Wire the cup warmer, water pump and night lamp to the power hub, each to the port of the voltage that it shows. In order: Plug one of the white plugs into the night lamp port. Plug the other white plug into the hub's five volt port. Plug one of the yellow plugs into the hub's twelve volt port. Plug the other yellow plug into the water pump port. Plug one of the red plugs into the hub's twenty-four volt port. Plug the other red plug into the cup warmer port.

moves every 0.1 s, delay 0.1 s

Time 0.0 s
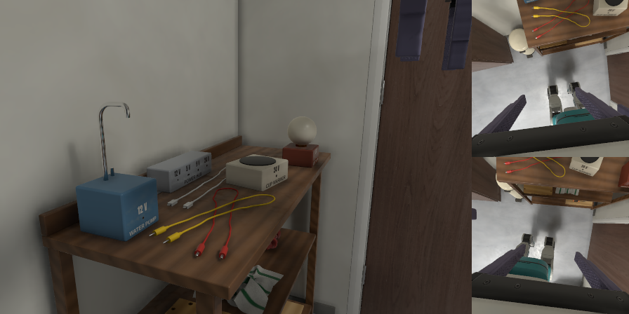C514 R598498407500600500548500588128e648445461 L552496359500600500547500588128e554442285

hold
B500500496
B500500487
B500500474
B500500460
R501500501 L500500501 B500500449
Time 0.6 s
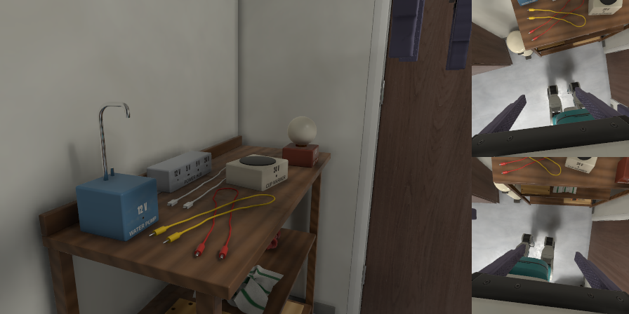C514 R601498409500600500552500585128e652445461 L553496364500600500552500585128e552442289

B500500440
L501500501 B500500432
B500500427
B500500425
B500500425
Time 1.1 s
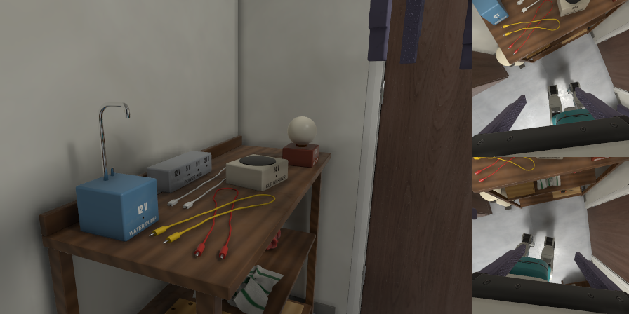C514 R620498419500600500574500568128e685445454 L562496389500600500573500568128e539441318

B500500428
B500500433
B500500440
B500500449
B500500461
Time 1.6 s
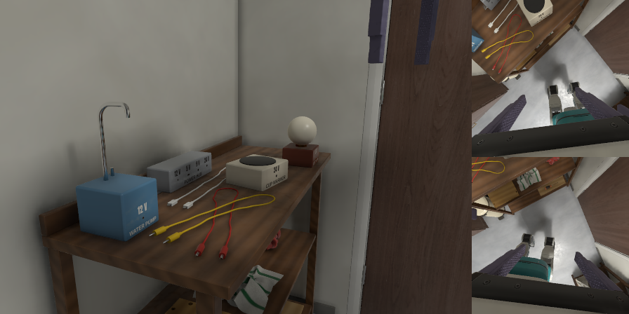C514 R638498423500600500588500548128e710445441 L574496408500600500588500548128e535441345

L499500500 B500500473
R499500500 B500500486
L499500499 B503500496
B512500499
B525500497
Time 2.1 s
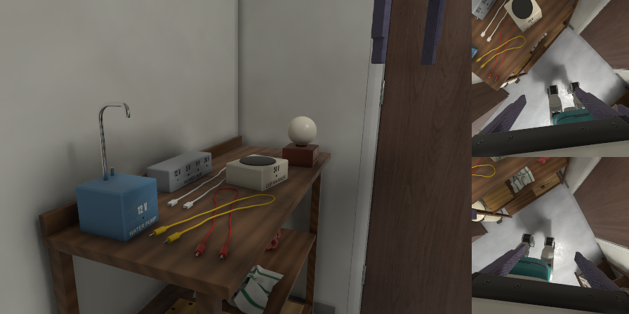C514 R642498424500600500590500543128e714445438 L577496412500600500590500544128e535442351

R499501502 B537500494
B546500492
B554499490
B560499489
B564499489
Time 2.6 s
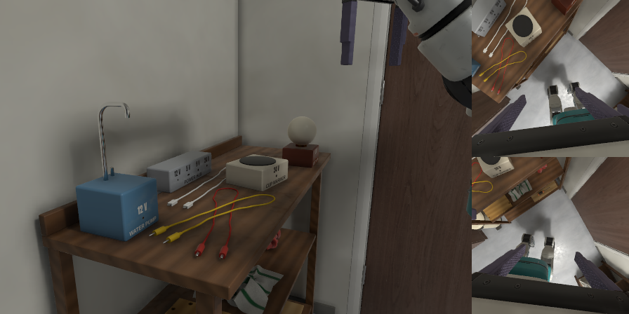C514 R634498445500600500591500541128e707445455 L569496435500600500591500541128e526442372

B565500489
B563500489
B559499490
B553499491
B546500492
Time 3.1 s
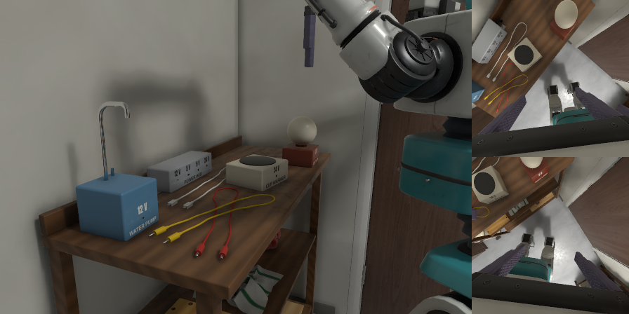C514 R623499479500600500593500537128e696445488 L557496472500600500593500537128e511442414

B536500494
B524500496
B512500498
hold
hold
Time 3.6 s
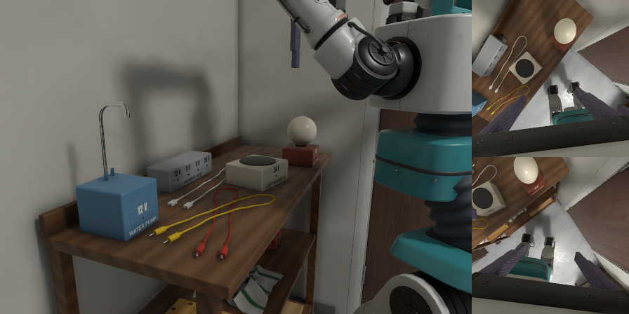C514 R619499490500600500594500535128e693445498 L554496484500600500593500536128e507442426

hold
hold
L498501500500499500460
L492507496500494501460
L484513492500488501460
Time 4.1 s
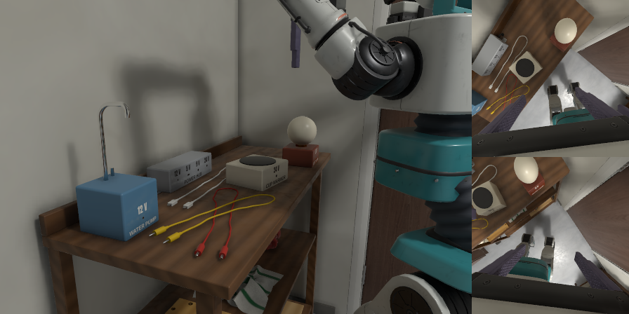C514 R619499490500600500593500535128e693445498 L553497482499600500592501539128e506442425

L478517490500484501500
L476519489500482502460
L476519489500482502460
L476519489500482502460
L476519488500482502460
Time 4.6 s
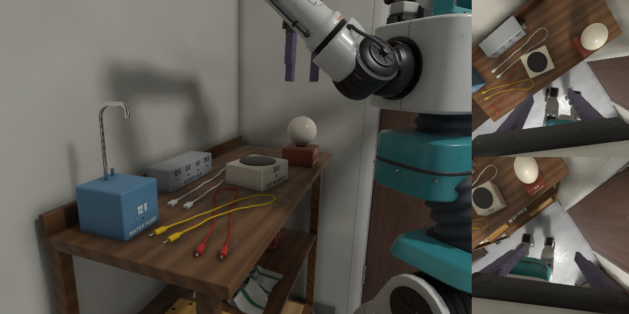C514 R619498490500600500593500535128e693445498 L540507477497600500574503567076e498447417

L476519488500482502460e484516487
L475519489500482502476
L475520489500482502500
L476519488500482502500e487519488
L476519488500482502500e486522489
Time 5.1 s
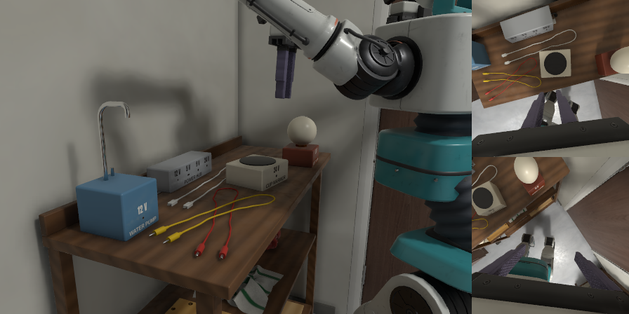C514 R619499490500600500593500535128e693445498 L528517471494600499550504586030e491454410

L476519488500482502500
L476519488500482502500
L476519489500482503500
L476519489499483503500e490523489
L476519488500482502500
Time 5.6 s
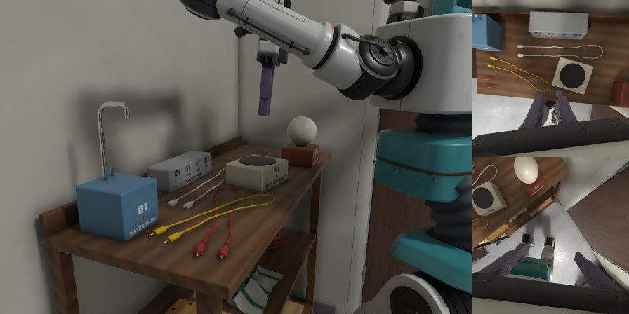C514 R619498490500600500593500535128e693445498 L515527465491600496518505598030e485465403

L476519488500482502500
L476519488500482502500
L476519489500482502500
L476519489500482502500
L476519489500482503500
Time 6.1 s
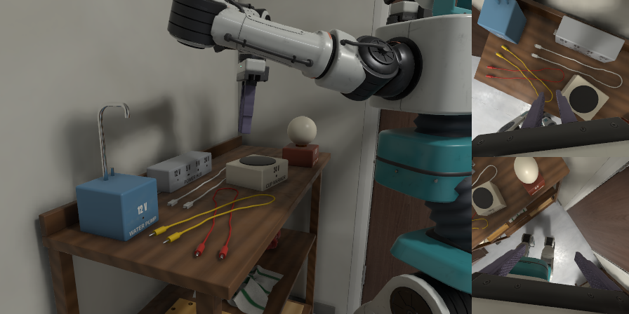C514 R619498490500600500593500535128e693445498 L501538459490599493484505599030e481478395

L476519488500482503500
L476519488500483502500
L476519488500482502500e499523487
L477519488500482502500
L476519488500482502500
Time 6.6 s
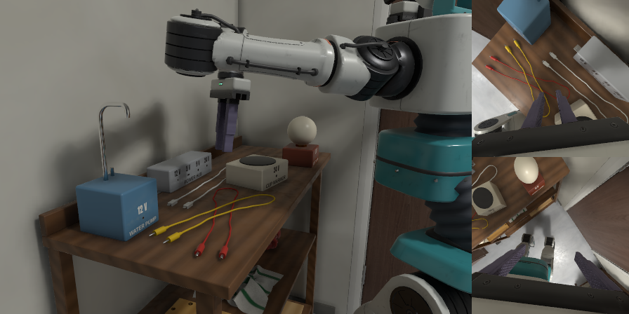C514 R619498490500600500593500536128e693445498 L487550452490599489448504586030e480492386

L476519489500482503500
L476519489500482503500
L477520489500482502500
L477521488500483502500
L478522489500484502500
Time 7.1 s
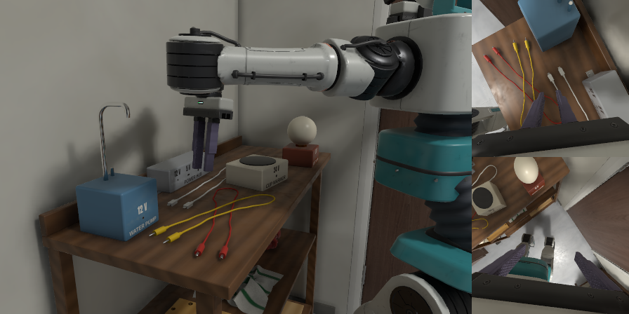C514 R619499490500600500593500535128e693445498 L475559447491599486425502566030e481497381

L485524492501489502500
L493524495501495501500
L498515498
hold
L500500500
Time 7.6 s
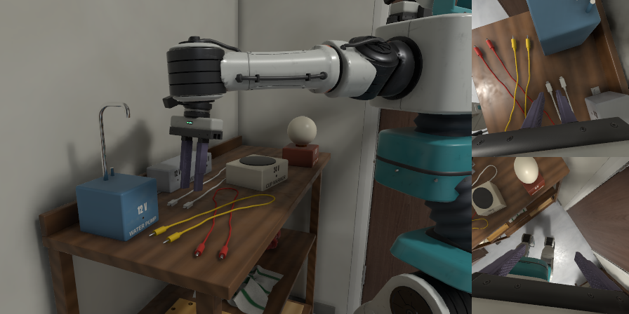C514 R619498490500600500593500535128e693445498 L470570443491599486416500555030e482500378

hold
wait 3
L498507497499494500500
L497513494499489500500
L497516493500488501500
L497516494500490501500
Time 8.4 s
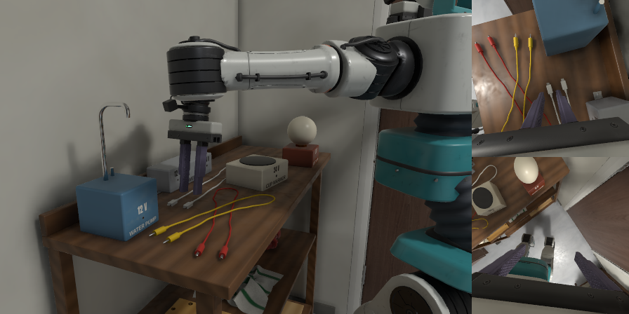C514 R619499490500600500593500535128e693445498 L469572442492598484412501548030e482500378

L498515496500494500500
L499513499
L500508500
hold
hold
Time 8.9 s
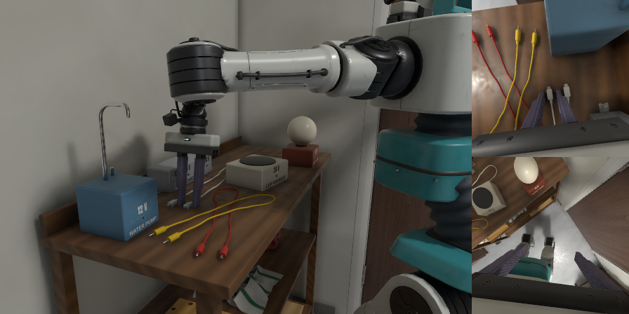C514 R619499490500600500593500535128e693445498 L468579440493598483408500539030e482500378

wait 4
L501501500
L501500500500500500470
hold
L500499500
hold
hold
hold
